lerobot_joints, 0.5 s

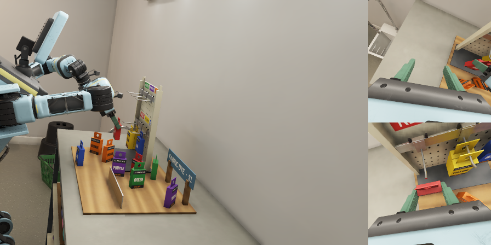R joints 135 10 -95 94 -111 88 92, 580 4 1001, 57 -7 -82, -13 -99 0, 55. L joints 149 51 -96 123 -99 85 75, 516 214 1069, 57 3 -82, 5 -100 0, 72. Torso joints 365. Base. Camera -9 -1672 1420, 49 85 -19, 87 -46 17
{"right_j1.pos": 135.0, "right_j2.pos": 10.3, "right_j3.pos": -94.6, "right_j4.pos": 94.2, "right_j5.pos": -110.8, "right_j6.pos": 87.7, "right_j7.pos": 92.1, "right_grip.pos": 50, "left_j1.pos": 149.1, "left_j2.pos": 50.7, "left_j3.pos": -95.9, "left_j4.pos": 123.0, "left_j5.pos": -99.2, "left_j6.pos": 84.9, "left_j7.pos": 75.2, "left_grip.pos": 65, "t1.pos": 364.7, "forward.pos": 0.0, "left.pos": 0.0, "turn_left.pos": 0.0}

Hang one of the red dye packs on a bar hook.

{"right_j1.pos": 133.6, "right_j2.pos": 9.7, "right_j3.pos": -95.3, "right_j4.pos": 87.4, "right_j5.pos": -112.0, "right_j6.pos": 85.1, "right_j7.pos": 86.7, "right_grip.pos": 47, "left_j1.pos": 149.1, "left_j2.pos": 50.7, "left_j3.pos": -95.9, "left_j4.pos": 123.0, "left_j5.pos": -99.2, "left_j6.pos": 84.9, "left_j7.pos": 75.2, "left_grip.pos": 65, "t1.pos": 364.7, "forward.pos": -0.1, "left.pos": 0.0, "turn_left.pos": 0.0}
